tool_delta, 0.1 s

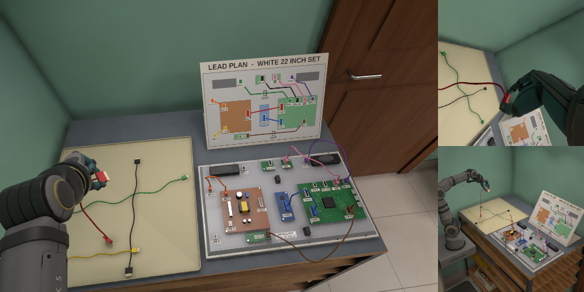R -250 468 261, 20 95 26, -52 -12 85, 13, tips 12 22 104, 13 57 105, 6 38 53. Base. Camera 1601, 0 81 59, 100 0 0

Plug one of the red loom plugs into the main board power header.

R481496485502501504487t501510497i501489497m500500500 B500500500
